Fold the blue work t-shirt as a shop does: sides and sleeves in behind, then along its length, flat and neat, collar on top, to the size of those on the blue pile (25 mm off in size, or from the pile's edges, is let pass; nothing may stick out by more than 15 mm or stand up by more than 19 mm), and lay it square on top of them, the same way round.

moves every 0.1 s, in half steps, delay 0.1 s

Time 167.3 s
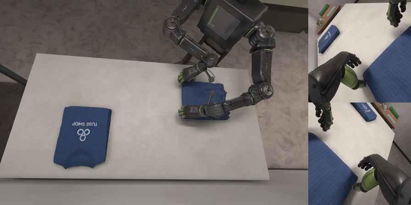C571 R575716356512599503403513481049t515514624i521578625m504579625r488579622l472578610e540660413 L574716302513599497596487477056t515488624i521418625m504417625r488419621l473419609e661666322

R501506503t500503500 L505506504t500496500i500505500m500505500r500504500
R503508503t500503500i500497500m500499500 L503506503t500497500i500504500m500505500l500502500
R501508503t500502500i501500500m500499500 L503506503501498503500t500493499i500503499m500501499
R501508503499498502500t501506499i500497500m500498500 L502506505t500499500i500501500m500502500
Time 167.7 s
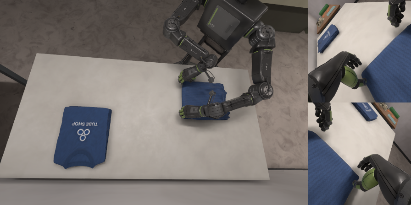C571 R575718356513599503403513481044t515518624i521575625m504577625r488577622l472579609e540662413 L575718303512599497597487478044t515482624i521424625m504423625r488423621l473421609e662668323

R501508503t500499500i500501500m500499500 L501506503t500495500i500504500m500503500
R501510503t500499500 L501508503t500502500i500499500m500501500
R499512502 L501512503t500502500i500499500
R501514503 L501514503
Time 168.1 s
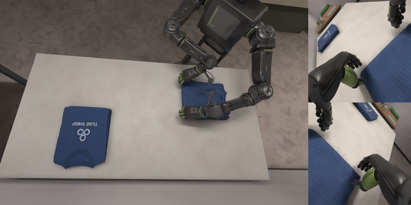C571 R576721356512599503403512480043t515518624i521576625m504576625r488577622l472579609e541663413 L575720303512599497597488478042t515481624i521424625m504424625r488423621l472421609e662669323

R501516503 L501514503
R501516503 L501514503
R501516503 L501516504
R501516504 L501514504
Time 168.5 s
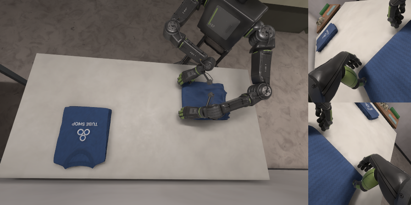C571 R576725356512599503403512480043t515518624i521576625m504576625r488577622l472579609e541665413 L575724303512599498597488478043t515482624i521424625m504424625r488423621l472421609e662671323

R501516504 L501512503
R499514502 L499512502
R499514502 L499512502
R501514503 L501512503
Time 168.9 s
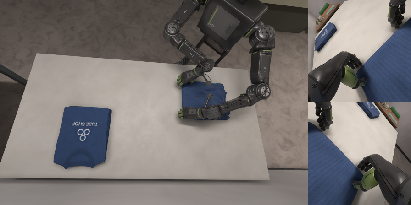C571 R576729356512599503403512480043t515518624i521576625m504576625r488577622l472579609e542667413 L575727303512599498597488478044t515482624i521424625m504424625r488423621l472421609e662672324

R501514503 L501512503
R501512503e505524504 L501510503
R501510503e504526506 L501510503
R499506502
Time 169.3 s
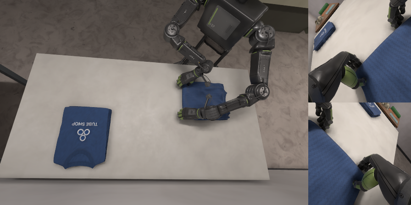C571 R576732356512599503403512481043t515518624i521576625m504576625r488577622l472579609e542672414 L575730303512599497597488478044t515482624i521424625m504424625r488423621l472421609e662673324

R499502502
Lt500500501
hold
Rt500505500i500495500m500496500r500495500l500496500 Lt500495500i500505500m500505500r500505500l500505500
R503500503 L503500503t500495500
R505500504501500498500i500495500m500496500r500495500l500495500 L505500504t500495500i500505500m500505500r500505500l500505500
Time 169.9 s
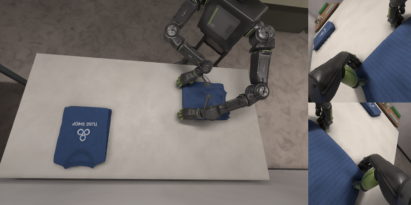C571 R576732356512599503403512480040t515518624i521574625m504574625r488574622l472577609e543672414 L575730303512599497597488478040t515481625i521426625m504426625r488426622l472424609e662673324

R506500502t500504500i500495500m500496500r500495500l500495500 L506500502499500497500t500495500i500505500m500505500r500505500l500505500
R506502502t500504500m500496500r500495500l500495500 L506500502t501495500i500505500m500505500r500505500l500505500
R506502502t500504500i500495500m500496500r500495500l500495500 L505500504t501495500i500505500m500505500r500505500l500505500
R506500502t501504500i500495500m500496500r500495500l501495500 L507500505t501494500i500505500m500505500r500505500l500505500
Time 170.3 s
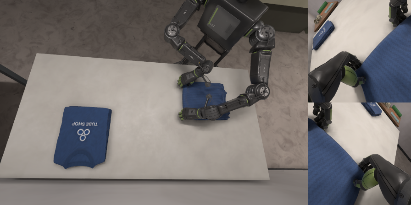C571 R577732356513599503403513481031t514523624i521568625m504569625r488568622l472570609e543672414 L577730303513599497597486478030t515477625i521432625m504432625r488432621l472430609e663673324

R506500502501500498500t501504500i500495500m500496500r500495500l501495500 L508500503t500493500i500506500m500505500r500505500l500505500
R506502502t501504500i500495500m500496500r500495500l500495500 L506502502501500498500t500493500i500506500m500505500r500505500l500505500
R505502504t501504500i500495500m500496500r500495500l500495500 L505502504t500493499i500506500m500505500r500505500l500505500
R507502505t501504500i500494500m500496500r500495500l500495500 L507502505t501492499i500507500m500505500r500505500l500505500
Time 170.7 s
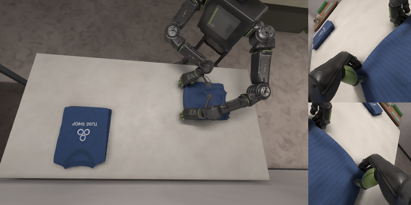C571 R578732356514599503403514481022t514526624i521563626m504564625r488562622l472564609e544672413 L578730303514599497597486478020t514473625i521437626m504438626r488438622l472437609e663673324

R508502503499500497500t501505500i500493499m500496500r500495500l500494500 L508502503t501492499i500507499m500506499r500505500l500505500
R508502503t501505500i500493499m500496500r500495500l500494500 L508502503499500497500t501493499i500508499m500506499r500505500l500505500
R506504502t500505500i500493499m500495500r500495500l500494500 L508502503t501498499i500508499m500506499r500505500l500506500
R506502502t500506500i500494500m500495500r500494500l500494500 L508502503i500508499m500505500r500505500l501506500
